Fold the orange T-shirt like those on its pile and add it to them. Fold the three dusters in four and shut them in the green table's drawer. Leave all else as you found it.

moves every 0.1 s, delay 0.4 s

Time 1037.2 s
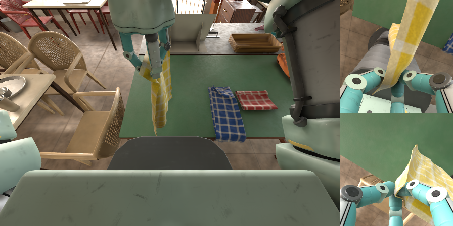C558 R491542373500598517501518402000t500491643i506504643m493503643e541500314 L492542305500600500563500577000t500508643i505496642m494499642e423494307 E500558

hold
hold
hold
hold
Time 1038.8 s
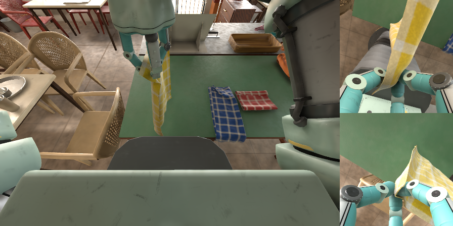C558 R491542373500598517501517402000t500491643i506504643m493503643e541500314 L492542305500600500563500577000t500508643i505496642m494499642e423494307 E500558

hold
hold
hold
hold
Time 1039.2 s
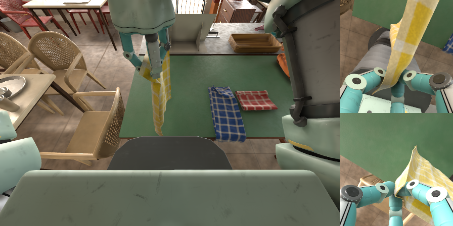C558 R491542373500598517501517402000t500491643i506504643m493503643e541500314 L492542305500600500563500577000t500508643i505496642m494499642e423494307 E500558

hold
hold
R500499498 L500499499500502500500
R499499498 L499499499500505500500
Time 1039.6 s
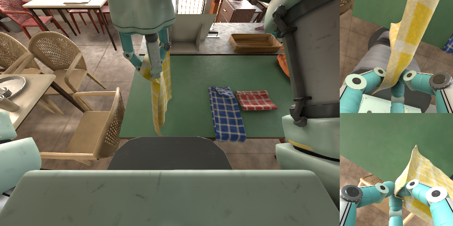C558 R491542373500598517501517402000t500491643i506504643m493503643e541500314 L492542305500600500563500577000t500508643i505496642m494499642e423494307 E500558

R497499498501501500500 L498500499500510500500
R496500499501502500500 L496500498500513500500
R495500499502502500500 L495500498500515500500
R495500499502502500500 L495500498500516500500
R495500498502502501500 L495500498500516500500
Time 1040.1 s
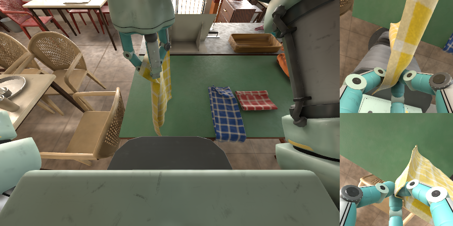C558 R491542373500598518501518402000t500491643i506504643m493503643e540500314 L491542305500600500566500575000t500508643i505496642m494499642e423495307 E500558

R496500498502502501500 L495500498500516500500
R496500498 L495500498500516500500
R496500499502502500500 L495500498500516500500
R495500499 L495499498500516500500
